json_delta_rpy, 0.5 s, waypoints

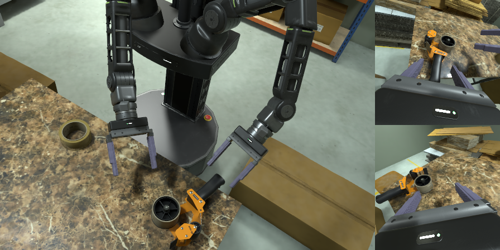R 636 255 113, 57 63 -52, 78 -61 11, 104. L 491 475 102, 74 -23 -63, -24 -97 7, 83. Camera 1024 563 930, -59 -25 -77, -52 85 12

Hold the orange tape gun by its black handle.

{"right": {"position": {"x": 19.8, "y": 25.9, "z": -16.8}, "rotation": {"roll": 0.5, "pitch": -0.2, "yaw": -1.0}}, "left": {"position": {"x": 9.0, "y": -7.6, "z": -24.2}, "rotation": {"roll": -0.3, "pitch": 0.0, "yaw": -0.6}, "grip": 0.70}}
